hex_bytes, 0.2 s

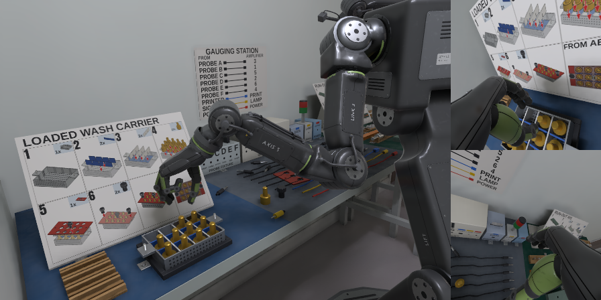R 412 31 1158, 0 100 0, -15 0 99, 96, tips 15 -12 123, 21 106 124, 4 106 125, -13 107 122, -28 104 102. L -123 290 604, -7 100 2, 99 7 -11, 34, tips 15 -23 124, 24 -71 126, 7 -71 126, -10 -40 65, -21 -39 59. Base. Camera 394, -2 29 96, 100 6 0

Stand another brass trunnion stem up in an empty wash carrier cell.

7F381E80A80080080000080080080080080080080080080080080080080080080081A8027F98017F9800A638008008008008008008008008008008008008008008007B281D876
